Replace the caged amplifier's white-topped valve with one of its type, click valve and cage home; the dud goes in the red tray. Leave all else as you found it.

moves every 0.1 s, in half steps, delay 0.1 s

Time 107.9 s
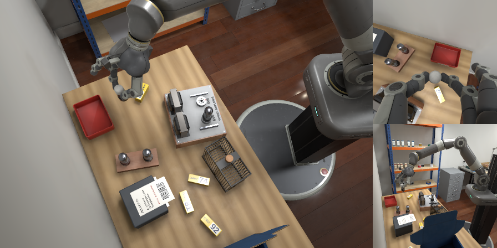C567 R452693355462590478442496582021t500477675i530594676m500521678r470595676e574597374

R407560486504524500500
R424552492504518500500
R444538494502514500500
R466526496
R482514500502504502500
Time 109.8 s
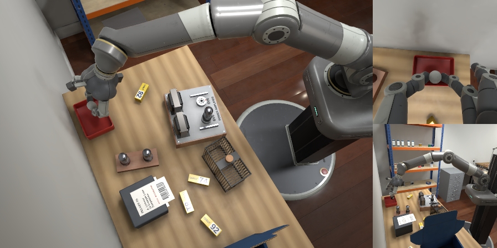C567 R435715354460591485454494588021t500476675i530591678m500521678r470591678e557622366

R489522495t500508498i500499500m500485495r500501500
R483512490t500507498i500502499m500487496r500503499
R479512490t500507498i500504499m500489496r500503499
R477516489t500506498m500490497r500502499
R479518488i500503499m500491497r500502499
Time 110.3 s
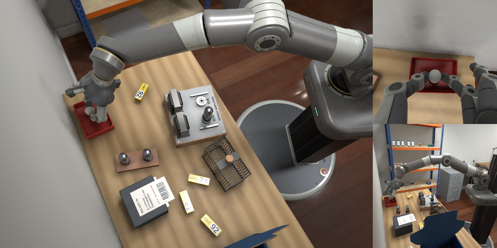C567 R431719351461591485453494588023t500475676i530593677m500522678r470593677e553630365

R483518490t500505499i500503499r500504498
R485520492i500504498m500492498r500505498
R490526497i500505497r500505498
R498528500i500505497m500493498r500505498
R502524502t500505499i500505497r500504498
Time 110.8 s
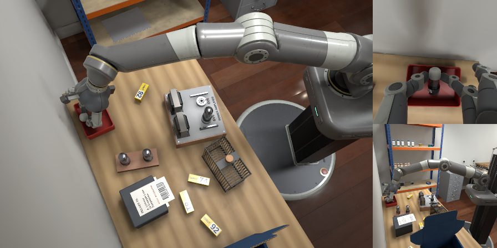C567 R427725350461591485453494588024t500475676i530599674m500522678r470599675e550638364

R502522500i500504498r500504498
R500514500
Ri500503499r500503498
hold
hold
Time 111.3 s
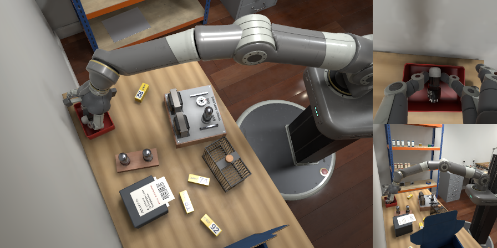C567 R428728350461591485453495588024t500475676i530604672m500522678r470603672e550639364

Rt500502499m500496499
R500500500t500499500i500499500m500499500r500499501
Rt500498500m500501500
R500496500t500497500i500499500m500503500
R500480500t500496500m500504500
R500460498t500492500i500506497m500508500r500506496
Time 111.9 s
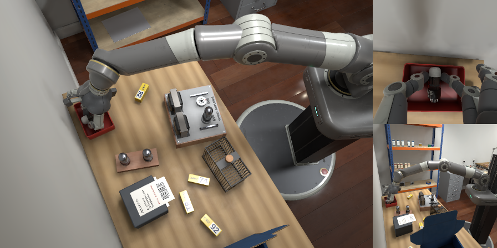C567 R428726350460591485453495588030t500472676i530603672m500525679r470603673e550638364

R507436493498502500500t500485500i500513492m500515500r500514491
R514422485498506500500t500486500i500516489m500514500r500516489
R534422464500512502500i500514490m500510499r500514489
R555432442498518504500i500510492r500509492
R567440425498522504500i500506495r500506495
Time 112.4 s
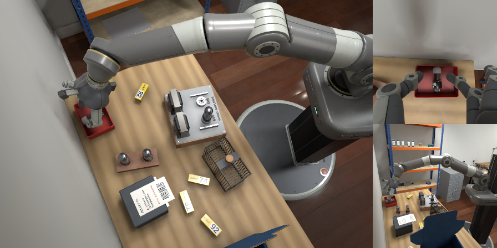C567 R433709344458590486460495591059t500458676i530620661m500540678r470619661e559618358

R573446421498524504500r500504497
R578456416498524504500i500504496
R580464414498526504500
R578474414498526504500
R578484414498526504500i500503497e570466431
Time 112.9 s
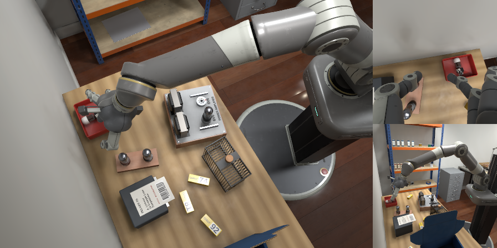C567 R456695319451587495485498599061t500457676i530622660m500541678r470624657e580598339

R576494414500526504500e568478431
R576504416500526504500
R574514416500526504500
R573524417501524506500i500503497
R571530419501524506500
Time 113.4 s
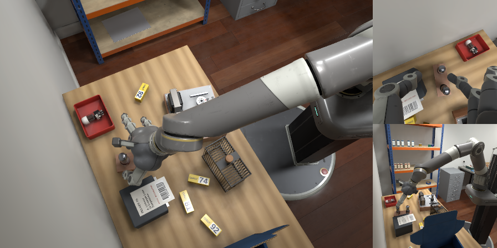C567 R475696299447585504507499600061t500457676i530621661m500541678r470624657e599596319

R569536421501524506500
R560538430502520504500i500503497
R548534445500516504500
R536524462500512502500i500503497
R525516475500508500500i500503497
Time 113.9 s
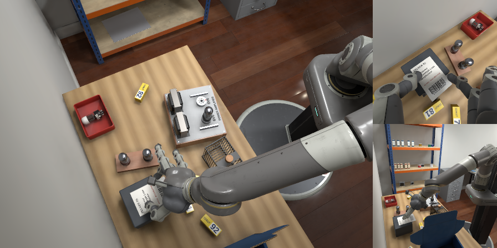C567 R491706281445582515526500596061t500457676i530619662m500541678r470624657e613605301

R512508485500504502500i500503497
Ri500503497
hold
Ri500505496
R500500500
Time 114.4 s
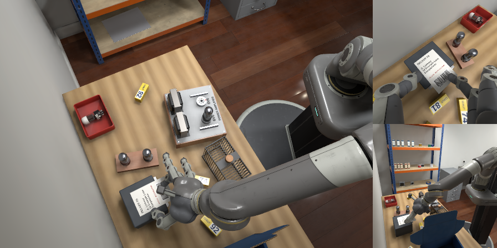C567 R494707278445582516529500596061t500457676i530616665m500541678r470624657e614606299

hold
Ri500505496
Ri500505496
hold
hold
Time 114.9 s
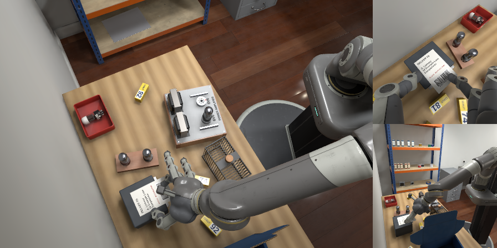C567 R494707278445582516529500596061t500457676i530623659m500541678r470624657e614606299

R497482510500500498500
R491466527
R479470564502496496500
R467484599503492494500
R461492616501492494500
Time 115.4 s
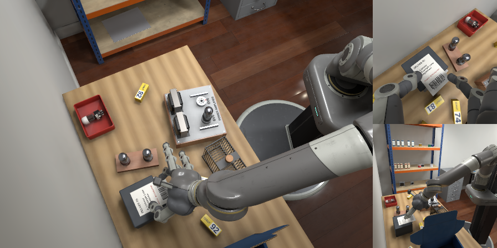C567 R491702288446583516527498596061t500457676i530625657m500541678r470624657e610600307

R463494617501492494500
R471502597502494496500
R476512574502496496500
R488520539
R496522514
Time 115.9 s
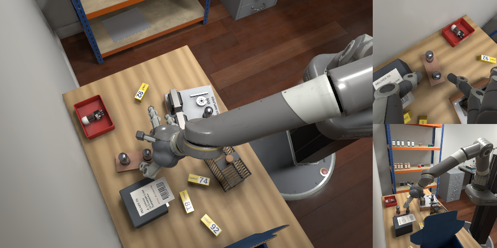C567 R482703314449585514521496598061t500457676i530625657m500541678r470624657e601595319

R500514498
R500504498e496500504
hold
hold
hold
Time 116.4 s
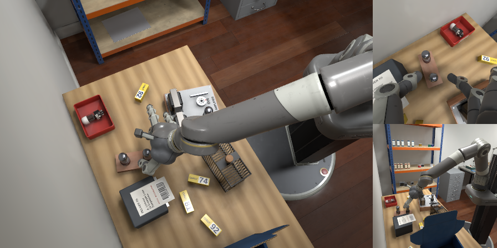C567 R482705314449585515521496598061t500457676i530625657m500541678r470624657e600595319

hold
hold
R500516500t500505499m500496500
R500534498m500495500
R500544496t500505499
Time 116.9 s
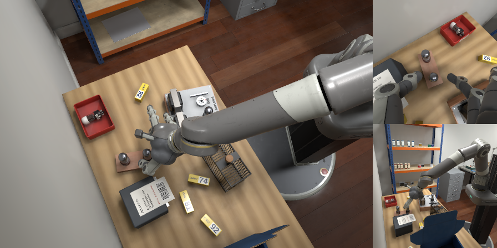C567 R482709314449585515521496598056t500459676i530625657m500539678r470624657e599597318

R500542498t500505500m500495500
R500532498m500495500
R500520500t500504500m500495500
R500510500t500504500m500495500
Rt500504500m500496500
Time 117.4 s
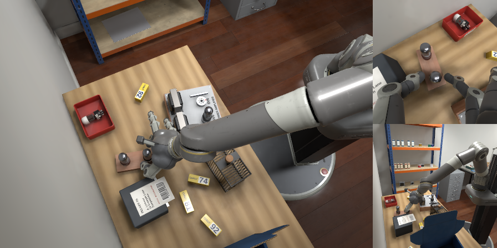C567 R482717313449585515521496598042t500465676i530625657m500531678r470624657e597601315

Rt500504500m500496500
Rt500504500m500496500
Rt500504500m500496500
Rt500504500m500496500
Rt500504500m500496500
Rt500504500m500496500
Rt500504500m500496500
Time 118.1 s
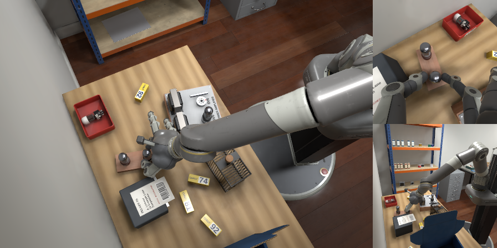C567 R482717313449585515521496598029t500472675i530625657m500524678r470624657e597601315

Rt500504500m500496500
Rt500499500m500499500
Rt500512496i500496503m500480492r500497503
Rt500525489i500493506m500461480r500493506
Rt500535483i500493506m500451469r500493506
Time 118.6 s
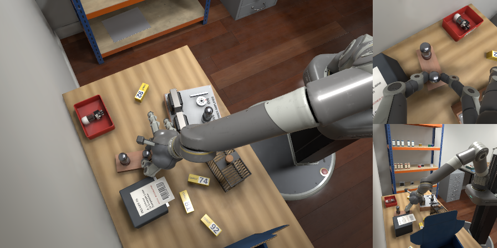C567 R482717313449585515521496598022t500475675i530621660m500520677r470622659e597601315

Ri500492506m500452470r500492506
Ri500492506r500492506
R500496500i500492506m500451470r500492506
R500486500i500492505r500492505
R500472500i500492505r500492505
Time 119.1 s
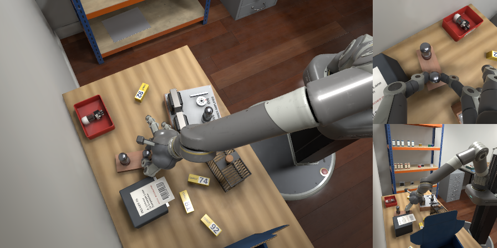C567 R482716313449585515521496598021t500476675i530610668m500520677r470610668e597600315

R500456500i500492505r500492505
R502446504500498500500i500492505r500492505
R510444517500488500500
R520446536500476500500
R528456553500466500500
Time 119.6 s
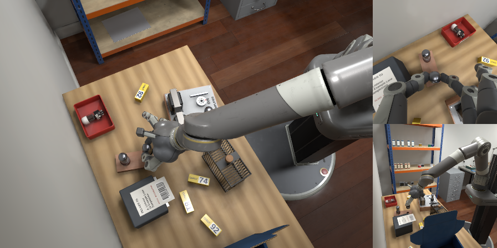C567 R485700319447585508508496600021t500476675i530600675m500520677r470600675e602590325

R535468562500458498500
R536474560500458498500e518448609
R532472554498464500500e522460591
R533474546498466498500e523468585
R531474546500466498500e524474577
